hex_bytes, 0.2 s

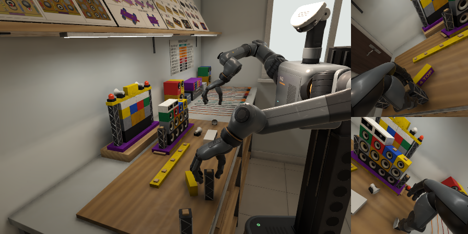R 194 339 1167, 0 100 0, -93 0 37, 63, tips 17 7 124, 27 86 125, 6 86 125, -16 86 121. L 86 404 577, 0 100 0, 100 0 -8, 36, tips 17 -20 124, 26 -73 125, 6 -73 124, -15 -73 121. Base. Camera 508, -2 34 94, 100 5 0

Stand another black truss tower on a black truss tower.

8008008008008008005638008008008008008008008008008008008007FF7FE831800800800B498007E38017FD82580080082A800804831800800800800
